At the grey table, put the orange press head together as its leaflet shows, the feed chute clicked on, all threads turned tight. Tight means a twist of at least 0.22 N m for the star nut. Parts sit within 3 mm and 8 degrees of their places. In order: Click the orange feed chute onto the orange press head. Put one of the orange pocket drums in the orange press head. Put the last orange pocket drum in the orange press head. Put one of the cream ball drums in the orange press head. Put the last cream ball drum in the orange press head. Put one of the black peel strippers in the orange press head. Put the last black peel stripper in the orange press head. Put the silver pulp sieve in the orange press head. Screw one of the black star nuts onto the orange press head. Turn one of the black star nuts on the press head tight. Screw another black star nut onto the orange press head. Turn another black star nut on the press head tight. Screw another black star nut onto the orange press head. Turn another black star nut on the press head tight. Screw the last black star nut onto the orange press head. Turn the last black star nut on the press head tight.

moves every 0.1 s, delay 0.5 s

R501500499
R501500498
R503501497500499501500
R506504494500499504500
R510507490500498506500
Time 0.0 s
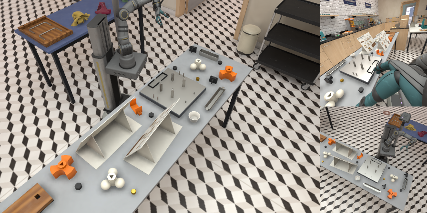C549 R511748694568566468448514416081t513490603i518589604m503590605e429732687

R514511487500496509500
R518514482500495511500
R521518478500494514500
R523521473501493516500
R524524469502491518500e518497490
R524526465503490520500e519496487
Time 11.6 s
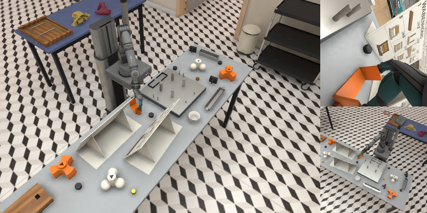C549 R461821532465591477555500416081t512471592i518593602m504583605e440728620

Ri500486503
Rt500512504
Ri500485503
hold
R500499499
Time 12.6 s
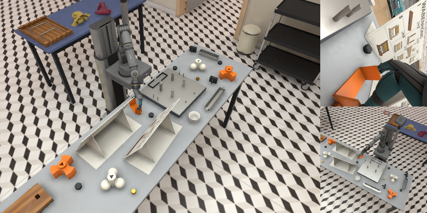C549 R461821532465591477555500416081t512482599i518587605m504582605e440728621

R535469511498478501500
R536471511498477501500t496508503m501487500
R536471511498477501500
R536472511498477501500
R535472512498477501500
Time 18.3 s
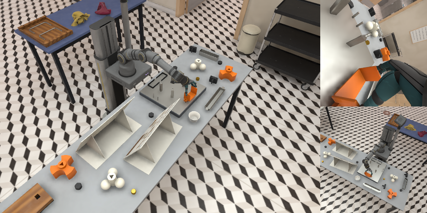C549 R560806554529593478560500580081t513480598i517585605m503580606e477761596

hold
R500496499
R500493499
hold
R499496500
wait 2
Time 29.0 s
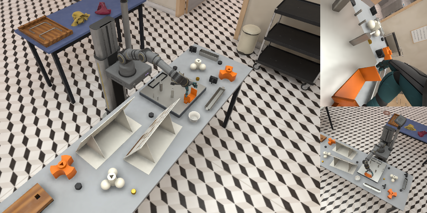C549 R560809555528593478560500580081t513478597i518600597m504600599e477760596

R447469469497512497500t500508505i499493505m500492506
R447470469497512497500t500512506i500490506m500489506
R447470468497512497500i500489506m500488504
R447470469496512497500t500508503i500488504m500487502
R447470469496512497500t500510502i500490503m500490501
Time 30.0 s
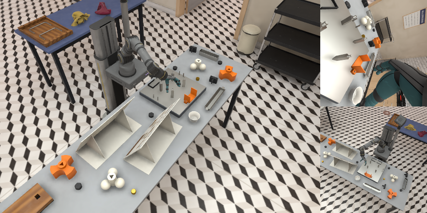C549 R521780532528588462581500558078t513493604i518584605m504583605e454738603

R448471468496512498500i500499500
R448471468495513498500i500501500
R448471469495513498500i500501500
R450471470495512498500
R458475475496510498500
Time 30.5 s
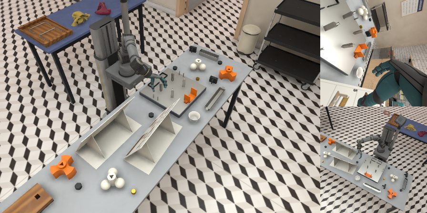C549 R498767518524584452591499542063t513502605i518577606m504578605e446736603

R469482481497507499500
R483490489
R493496495499502500500
hold
hold
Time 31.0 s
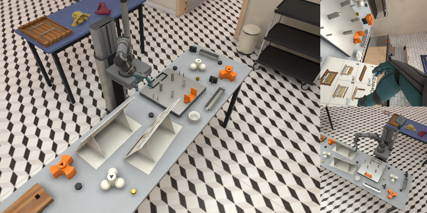C549 R474753504516580442597498524066t513500604i518578606m504578605e441739597

hold
hold
hold
R501500500
hold
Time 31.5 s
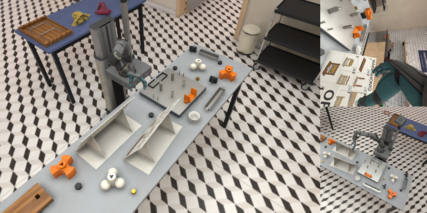C549 R471751502515579441598498522066t513500604i518578606m504578605e439740595

hold
R501499500
Rt500499500i500502500m500501500
Rt500495500i501506500m500504500
Rt500492499i502508499m501508500
Rt500491499i502508499m502510500
hold
Rm501504500
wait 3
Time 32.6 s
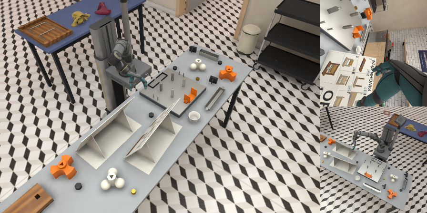C549 R471751502515579441598498522081t513493604i519586605m505586605e439740595

B499496500
B497488500
B495480500
B494472500
B492465501
B490457501
B488451500
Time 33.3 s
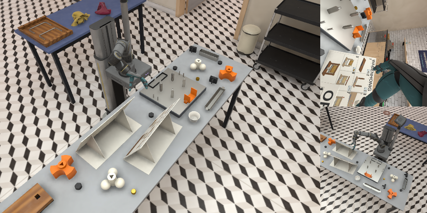C549 R471751502515579441598498522081t512490603i520589604m506589605e438740593

B487445500
B487441501
B486436501
B484432501
B483429501
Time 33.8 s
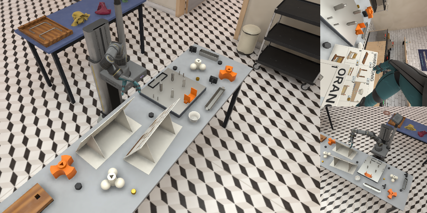C549 R457751490515579441598498522081t512490603i520589604m506589605e422740581

B483428501
B483428500
B483428500
B484428501
B484430501
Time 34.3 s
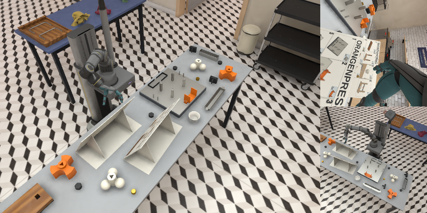C549 R431751469515579441597498522081t512490603i520589604m506589605e396740559

B485434501
B485438500
B487442500
R501500500 B488447501
B489453501
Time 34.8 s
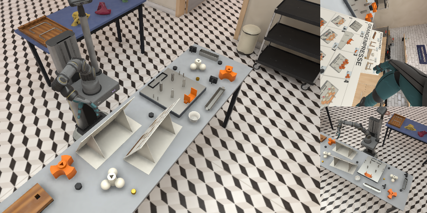C549 R402751445515579441597498522081t512490603i520589604m506589605e367740535

B490460500
B493468500
B495475500
B496483500
B498491500
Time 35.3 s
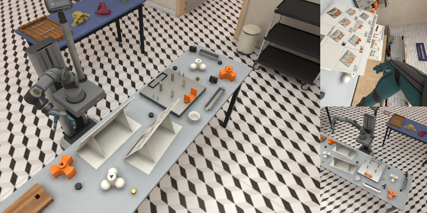C549 R378751425515579441597498523081t512490603i520589604m506589605e344740516

hold
hold
hold
hold
hold
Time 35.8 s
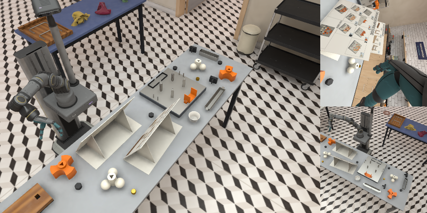C549 R367751415515579441597498523081t512490603i520589604m506589605e334740508

R500503500i500498501
R499516498502500501500t500506501i500493501m500494500
R498533496504500501500t500510501i500493501m500489500
R497551494506501502500t500508501i500496500
R496561494507501502500t500505500i500501499m500495500
R495565493507501503500i501503498m500498500
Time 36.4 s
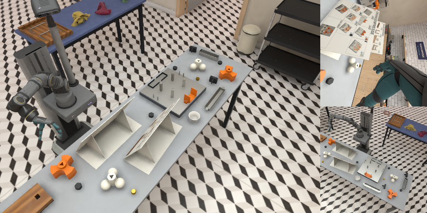C549 R367751416515579441597498523081t512490603i520589604m506589605e335740508

R494567493507501503500i501504498
R494567493507501503500i501504498
R495565494507501502500i500504498
R497557495506501501500t500503501i500507499m500499500
R498545497t500510501i500503499m500495500
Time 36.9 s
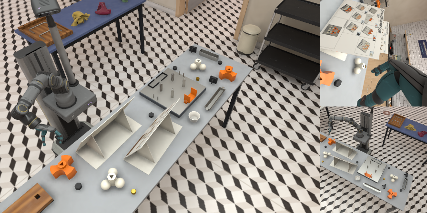C549 R366770414513583446598499522067t513499604i519579607m505579605e335741507

R499527499t500499500i500502499m500501500
R500511500500500501500t500497499i500498499m500501500
R500502500t500495499i500498499
Ri500497500m500501500
Ri500498500
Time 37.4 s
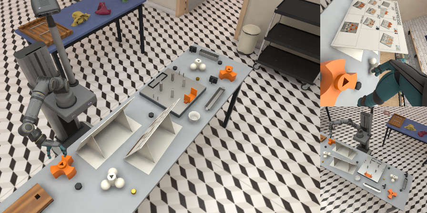C549 R364798411510589455598499521067t513501605i520582606m505578605e335746501

hold
hold
R501510500
R501521500
R501529501501500499500
R500528501
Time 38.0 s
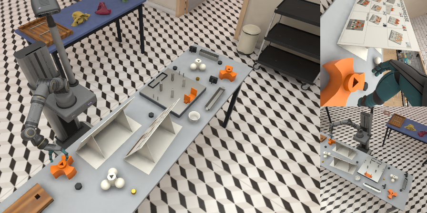C549 R363803411509589455598500520066t513500604i520579606m505579605e335746501

R500525501
R500521500
R501513500
hold
R500501500
Rt500504500i500498500m500497500
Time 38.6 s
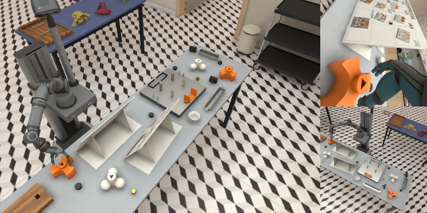C549 R363812411510589456598499520066t513500604i520578606m505579605e335748499

Rt500509500i500493500m500492500
Rt500513500i500489500m500488500
Rt500513500i500489500m500488500
Rt500511500i500489500m500488500
Rt500498500i500488500m500489500
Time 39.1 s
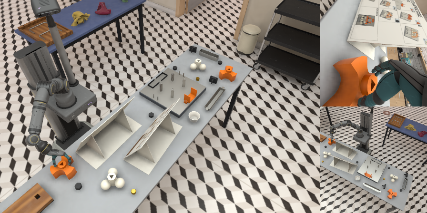C549 R363816411510589456598499520065t513501604i520578606m505578605e335749498

Rt500506499i500498499m500496498
Rt501518497i499496499m500494497
Rt502529493i499495498m500494496
Rt502526494i499492498m499491497
Rt502525494i499487498m499487497
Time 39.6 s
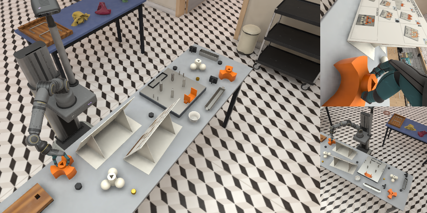C549 R363816411510589456598499520041t513511605i520565606m506564606e335749498

Ri499485498
Rm500485496
Rm500486496
hold
hold
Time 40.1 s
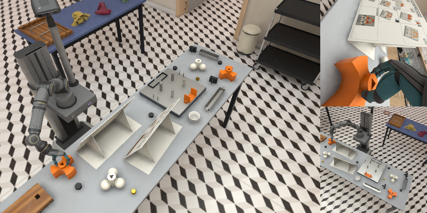C549 R363816411510589456598499520039t513514604i520566606m505565605e335749498

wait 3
R500487500
R500472501
R501454503498500500500e504485514
R503443507497501500500e504481520
R504437509495501499500
R504436510495502498500
R504436511495502498500
R505437511496502498500
R505437511496502499500
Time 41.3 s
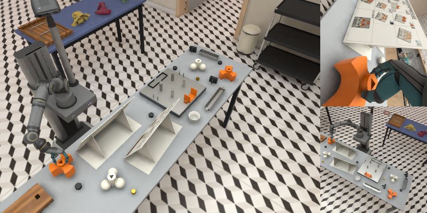C549 R364804412510588454598499520039t513514604i520565606m505565605e336745502

R505437510495502499500
R504437510495502499500
R504437510495502498500
R504438511495501498500
R504440510495501498500
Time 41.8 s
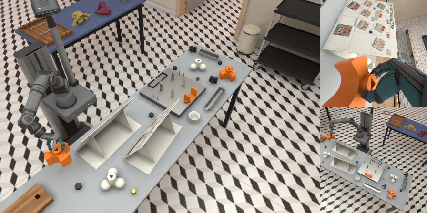C549 R365778416511585449598498518039t513514604i520565606m505565605e335737512

R504449508496501499500
R503462506497501499500
R502478503
R501490502
hold
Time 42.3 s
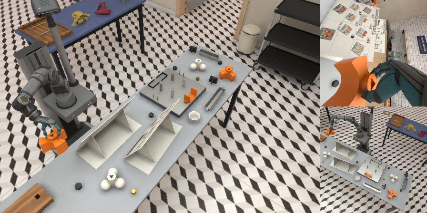C549 R367748421511580441599497515039t513514604i520565606m505565605e335735516

R501499500
Rt500524494i499487497
hold
hold
B501503500
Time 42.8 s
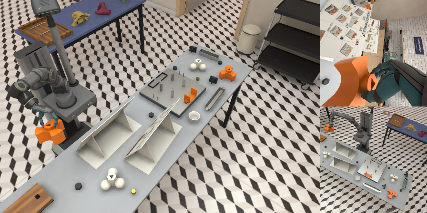C549 R368738423511579439599497514039t513514604i520565606m505565605e335736514

B502507500
B502513500
B503519500
B505526500
B506531499
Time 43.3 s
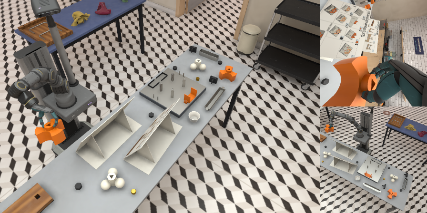C549 R368738423511579439599497514039t512514604i520565605m505565605e335736514

B507536499
B508540500
B509546500
B510550499
B511555499
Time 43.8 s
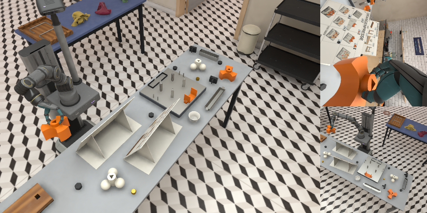C549 R376738430511579439599497514039t512514604i520565605m505565605e343736522

B512558499
B512562499
B513565499
Rt502525494 B513568500
B514571500
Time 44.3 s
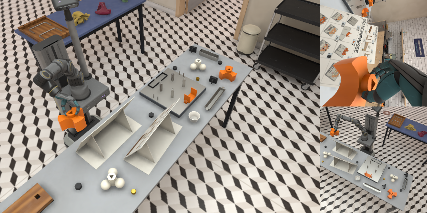C549 R397738448511579439599497514039t512514604i520565605m505565605e361736538

B514573499
B515574499
B515575499
B515576499
B515577499
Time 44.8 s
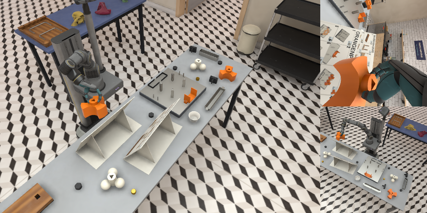C549 R420738469511579439599497514039t512514604i520565605m505565605e387736561

B515577499
B515576499
B514574499
B514573499
B514571499
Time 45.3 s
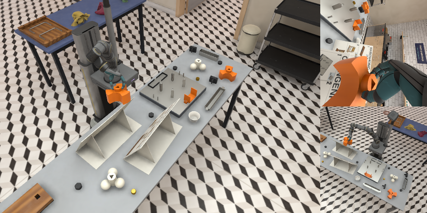C549 R450738496511579439599497513039t512514604i520565605m505565605e417736587

B514569500
B513566500
B512563499
B511559499
B511555499
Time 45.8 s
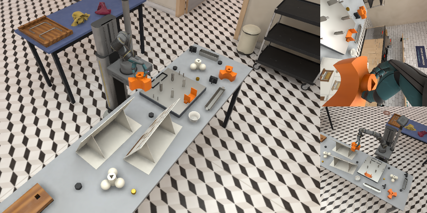C549 R479738521510579439599497513039t512514604i520565605m505565605e447736613

B510551500
B509547500
B508542500
B508537499
Rt503525494i498487498 B507532499
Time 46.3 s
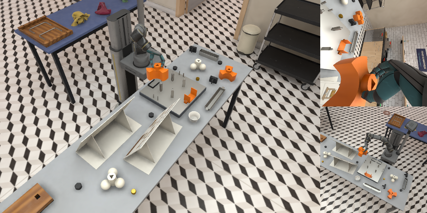C549 R505738544510579439599497513039t512514604i520565605m505565605e471736634

B505526500
B504521500
B503515500
B502509500
hold
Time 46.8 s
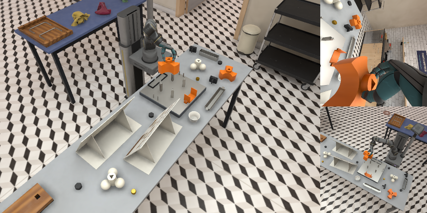C549 R521738557510579439599497513039t513514604i520565605m505565605e488736648

hold
hold
hold
R501501500
R501512498502500500500t500525494
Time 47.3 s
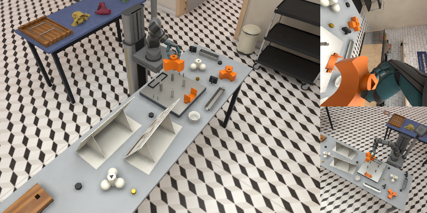C549 R525738561510579439599497513039t514514604i520566605m505565605e493736653

R501525496504499501500
R501540494506499501500
R501549492507499502500
R502554492508499502500
R502555491508499502500
R502555491508499502500
